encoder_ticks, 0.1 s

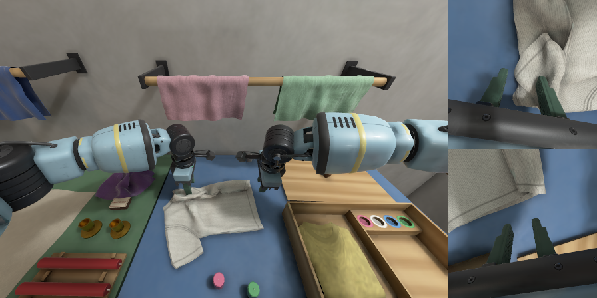R joints 132 30 -110 102 -95 70 -17, 548 -130 67, 21 0 -98, 98 -2 21, 29. L joints 119 26 -98 86 90 -81 -31, 565 125 36, 1 0 -100, -100 1 -1, 44. Torso joints 367. Base. Head 0 38. Camera 215 0 481, 79 0 -61, 0 -100 0
3548,2395,796,3207,973,2846,1858,29,3406,2346,929,3023,3067,1127,1698,44,367,0,0,2048,2049,2479

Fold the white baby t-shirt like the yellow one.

3548,2395,796,3207,973,2846,1858,29,3389,2329,929,2980,3085,1115,1670,44,367,0,0,2048,2049,2480
